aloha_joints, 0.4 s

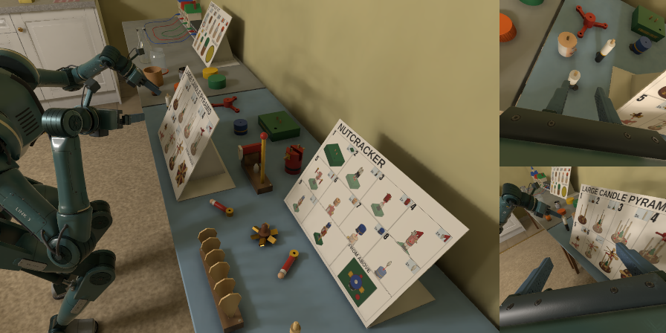R joints 31 34 8 142 -100 92 2, 378 -152 1023, 55 72 -41, 81 -58 6, 110. L joints 42 53 -30 122 -135 87 49, 518 265 894, 68 -4 -73, 5 -99 10, 45. Torso joints 266. Base. Camera 414 -1028 1474, 29 73 -62, 93 -37 0
[0.736, 0.917, -0.525, 2.133, -2.361, 1.520, 0.852, 0.41, 0.547, 0.586, 0.147, 2.482, -1.744, 1.604, 0.035, 1.00, 0.266, 0.000, 0.000, 0.000]

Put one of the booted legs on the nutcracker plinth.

[0.906, 0.754, -0.753, 1.977, -2.563, 1.787, 1.117, 0.41, 0.545, 0.585, 0.147, 2.483, -1.744, 1.603, 0.033, 1.00, 0.266, 0.000, 0.000, 0.000]
